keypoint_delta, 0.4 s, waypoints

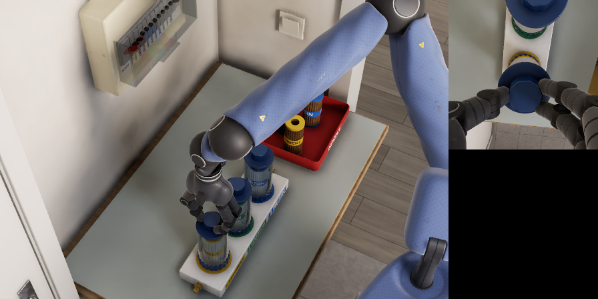R -52 1386 922, 0 100 1, 90 0 -44, 32, tips 0 -27 176, 15 28 178, -15 26 177. Camera 2472, -1 77 63, 100 1 0

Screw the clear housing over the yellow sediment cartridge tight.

R501500503536500513465500487t500525490i500483494m500484495
